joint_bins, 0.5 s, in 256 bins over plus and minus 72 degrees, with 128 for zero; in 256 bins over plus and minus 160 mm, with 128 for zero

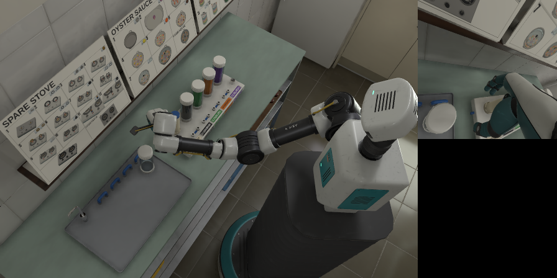R joints 49 -7 56 -40 -92 67, 623 -262 216, -1 0 -100, 37 -93 0, 67, tips 15 6 124, 24 88 125, 7 88 126, -10 40 66, -21 39 59. Torso joints 452. Base. Camera 491 520 1485, -5 -51 -86, -100 -2 8

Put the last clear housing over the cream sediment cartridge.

132 121 110 127 145 127 179 128 128 128 128 128 128 128 128 128 128 128 128 128 128 128 128 128 128 128
